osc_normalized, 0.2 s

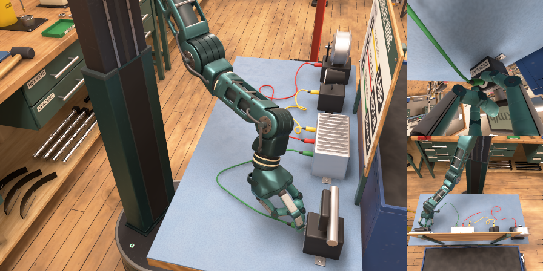R 617 -241 54, 63 -16 -76, 73 46 51, 32, tips 0 29 104, 19 11 151, -19 11 151. Base. Camera 772 -784 779, -45 63 -64, 84 54 -6

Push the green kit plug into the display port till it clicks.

[0.000, 0.000, 0.000, 0.000, 0.000, 0.000, 0.57, 0.000, 0.008, 0.016, 0.000, 0.000, 0.000, 0.000, 0.000, 0.000, 0.000, 0.000, 0.000]
